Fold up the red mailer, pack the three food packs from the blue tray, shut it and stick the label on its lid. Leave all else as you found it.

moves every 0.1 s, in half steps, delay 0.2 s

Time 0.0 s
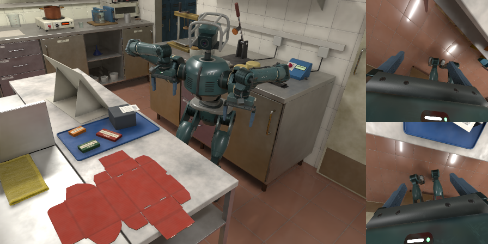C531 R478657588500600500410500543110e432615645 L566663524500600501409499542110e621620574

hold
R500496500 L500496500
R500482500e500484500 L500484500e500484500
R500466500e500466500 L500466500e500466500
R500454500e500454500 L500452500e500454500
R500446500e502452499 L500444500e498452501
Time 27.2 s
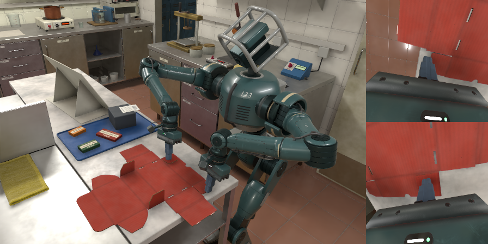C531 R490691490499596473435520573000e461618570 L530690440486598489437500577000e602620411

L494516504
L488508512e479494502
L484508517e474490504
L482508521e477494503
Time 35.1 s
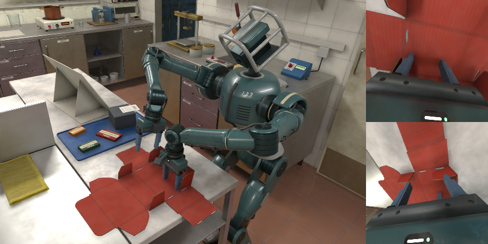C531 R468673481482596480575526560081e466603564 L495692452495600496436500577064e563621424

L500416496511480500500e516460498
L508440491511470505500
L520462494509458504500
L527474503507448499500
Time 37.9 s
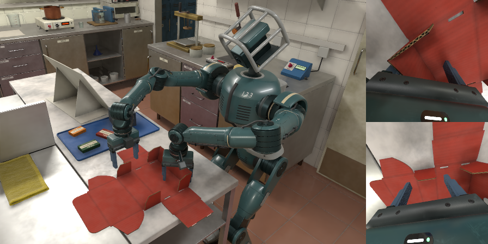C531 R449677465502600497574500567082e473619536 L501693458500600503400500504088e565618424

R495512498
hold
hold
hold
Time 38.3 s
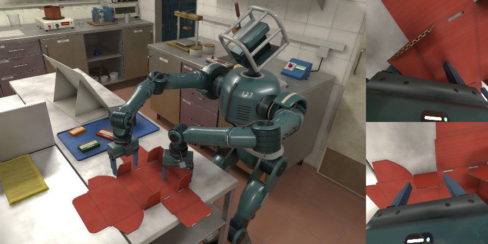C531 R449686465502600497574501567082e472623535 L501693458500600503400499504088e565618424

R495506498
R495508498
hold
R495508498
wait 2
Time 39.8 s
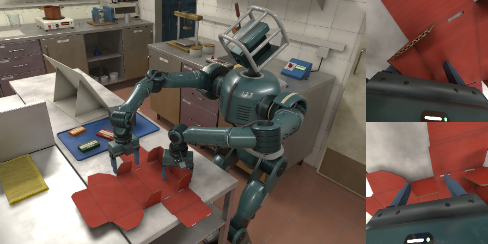C531 R449686469503600498578498562084e470622539 L501693458500600503400499504088e565618424

R533470523519498478500
R539476530519498478500
R544484535518498479500
R547496538516498483500e493486516
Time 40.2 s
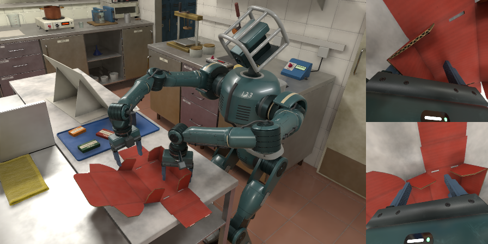C531 R453678472514599506577486562084e471619538 L500693458499600504400499505089e565618424

R547510538513498486500
R541522536
R533532530505500493500
R518540519498500505500
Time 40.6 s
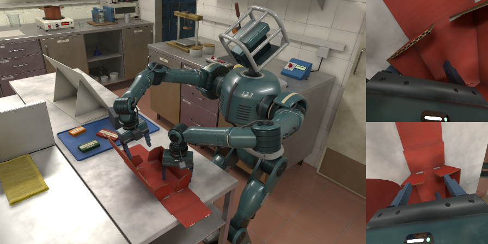C531 R462673479520597511576477561082e470615543 L500693458499600503400499505089e565618424

R505548509489500515500
R497552503485500520500
R495554502487500520500
R495550502493500510500
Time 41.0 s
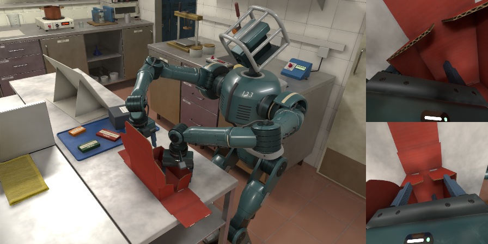C531 R466675482512599504577488562081e467612552 L500693458499600503400499505089e565619424

hold
hold
hold
hold
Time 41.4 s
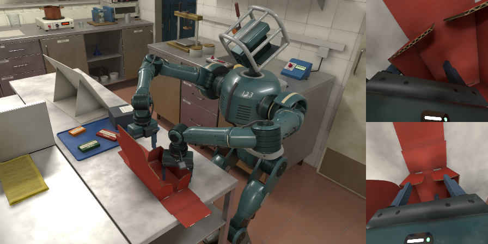C531 R465676481503600495578501563081e465610557 L500693458499600504400499505089e565619424

hold
R499550506504500502486 L503510499504506486466
L506480501502510486500
R500550509503502503500 L510442502501512487500
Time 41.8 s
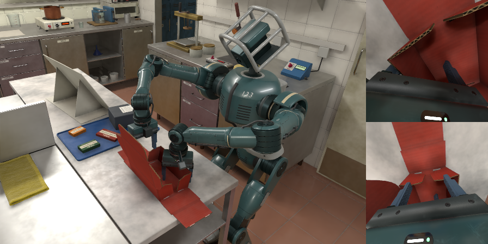C531 R466676481503600496578500563081e466611557 L501693458499600504400499505089e565619424

R503546514503504503500 L510406498500512496500e514452504
R504546515 L517412481501518498500e530450496
R507546514 L524430465500526500500e539468486
R508546512504500502500 L529460443499542502500e548492475
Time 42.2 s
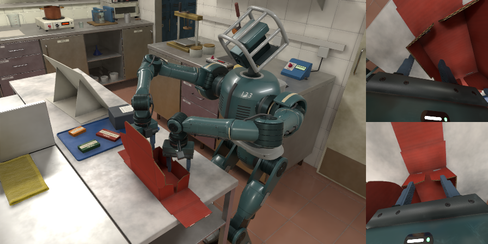C531 R465676482503600495579501561066e465610557 L502679458504600504401504514056e566613425

L532488427498556504500e552506471
R504548511 L533504420497562503500
L533506420497560503500
L534506417498558504500
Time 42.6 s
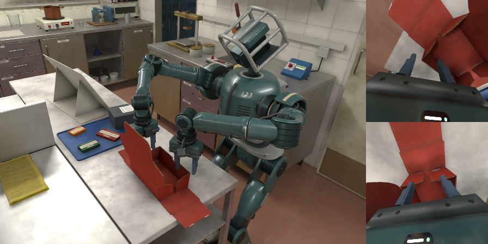C531 R466676482503600495580500560066e465610558 L509672445503600502411501546055e576610420

L539510412498554504500
L543520412497536501500
L548528412498518499500
L549532412498506499500e556518487
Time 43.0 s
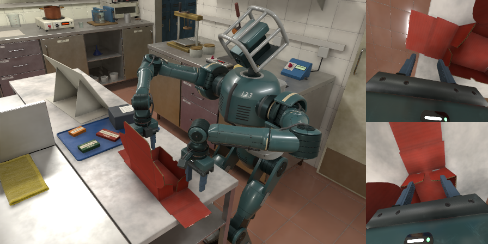C531 R466676482503600495580500560066e465610558 L518673427500600501436500577055e589614414

L549536412496500498500e554514491
L540544419
L528554427
L508560453
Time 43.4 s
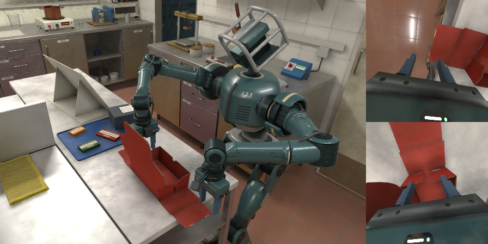C531 R466676482503600495580500560066e465610558 L527679412500600499439501579055e601618411

L493558477
L490546493
L495532498
L497516501
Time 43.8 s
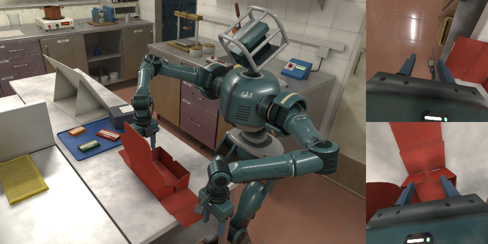C531 R466676482503600495580500560066e465610558 L531691401501600499439501579055e603624410

hold
hold
hold
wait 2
L495502498
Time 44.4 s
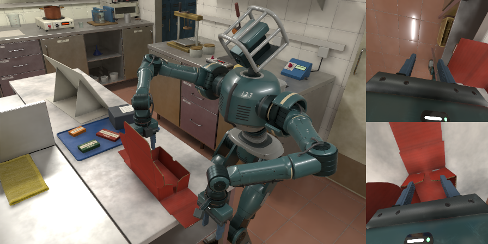C531 R466676482503600495580500560066e465610558 L530695401501600499439501579055e602625410

hold
hold
hold
L491502505
L484500512500502500500
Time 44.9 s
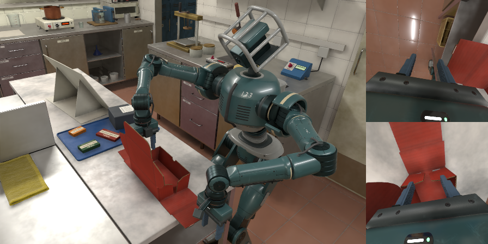C531 R466676482503600495580500560066e465610558 L530695401501600499439501579055e602625410

L480498515
L481498513
L488500508
L491500505
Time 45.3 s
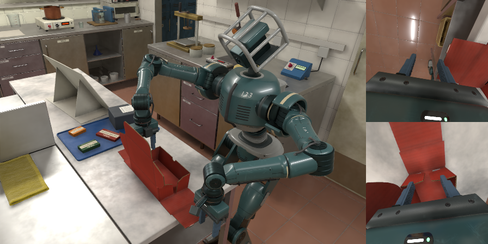C531 R466676482503600495580500560066e465610558 L527694403501600499440501580054e600625410

L494492504507502503500
L494484504514502508500
L493482506521500516500
L492486508528500521500
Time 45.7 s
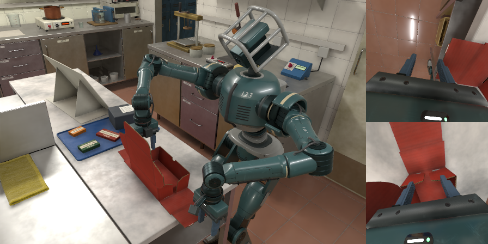C531 R466676482503600495580500560066e465610558 L527693403499600501440499580054e599625410

L488488512532500523500
L484488517532500523500
L477490527531502524500
L471494535531502524500e513516499
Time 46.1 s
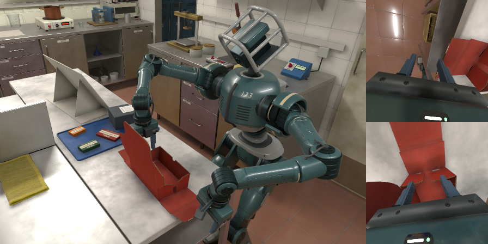C531 R466676482503600495580500560066e465610558 L526690404487598517441478578054e605627410

L471496535533500523500e511516500
L477494527533500523500
L483488519532500523500
L483484519530502522500
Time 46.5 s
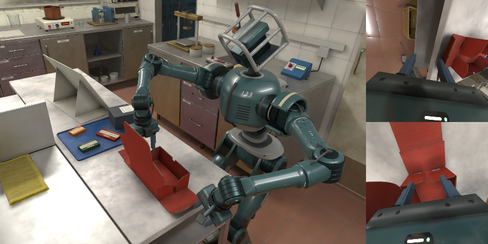C531 R466676482503600495580500560066e465610558 L521687411469586541449448568054e608631410

L481482522530500522500
L477480527532500523500e505538502
L470470539530500522500e501542503
L460462552528500521500e497534503
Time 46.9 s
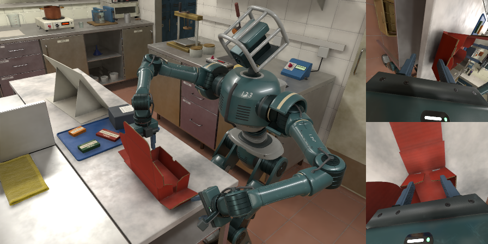C531 R466676482503600495580500560066e465610558 L518684414457570557458429556054e610636410

L454470561523500517500
L452488560517502512500
L456504555505502502500
L461514548492500494500
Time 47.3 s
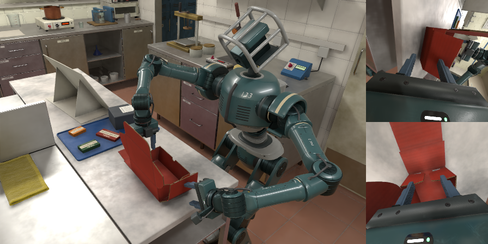C531 R466676482503600495580500560066e465610558 L511677424448550569470414540055e610643410

L465510544479498484500
L466504542470500478500
L470500533467500481500
L475500522467498486500
